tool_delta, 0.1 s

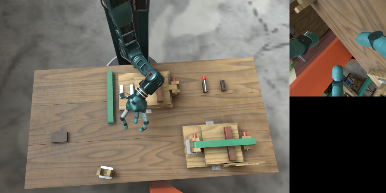R -56 1079 201, -12 68 -72, 92 36 18, 62, tips 0 -39 153, 34 20 153, -34 20 153. Base. Camera 1221, -1 95 30, 100 1 0

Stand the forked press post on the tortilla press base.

R481468550501502517499t500500500i500500500m500500500 B500500500
